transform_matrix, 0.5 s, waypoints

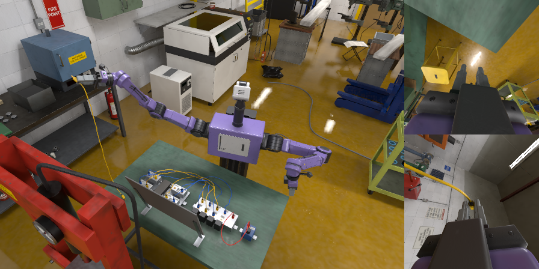R 447 -739 1636, 75 -60 26, 21 59 78, 15. L 315 384 1050, -1 18 -98, -100 -5 0, 26. Base. Camera 1359 127 2244, -74 -20 -64, -28 96 2
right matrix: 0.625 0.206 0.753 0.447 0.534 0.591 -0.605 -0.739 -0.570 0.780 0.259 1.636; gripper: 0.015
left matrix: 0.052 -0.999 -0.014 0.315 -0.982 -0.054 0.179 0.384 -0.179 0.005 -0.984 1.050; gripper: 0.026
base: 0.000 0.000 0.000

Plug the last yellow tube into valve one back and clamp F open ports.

right matrix: 0.625 0.203 0.753 0.438 0.535 0.591 -0.604 -0.739 -0.568 0.780 0.261 1.638; gripper: 0.000
left matrix: 0.054 -0.998 -0.008 0.309 -0.982 -0.055 0.180 0.384 -0.180 -0.002 -0.984 1.052
base: -0.127 0.000 0.001
